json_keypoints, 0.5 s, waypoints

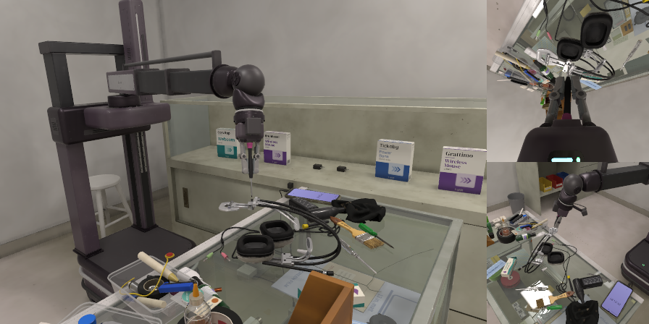R 1012 -301 194, 18 -25 -95, 61 78 -9, 10. Camera 1438 -846 396, -61 75 -26, 78 63 -3
{"arm": {"points": [989.4, -270.9, 308.1, 1002.4, -312.3, 195.2, 1020.7, -289.0, 192.7]}}

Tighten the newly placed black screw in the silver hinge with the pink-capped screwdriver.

{"arm": {"points": [990.1, -272.7, 307.7, 1015.2, -311.9, 196.7, 1009.6, -293.6, 190.8]}}
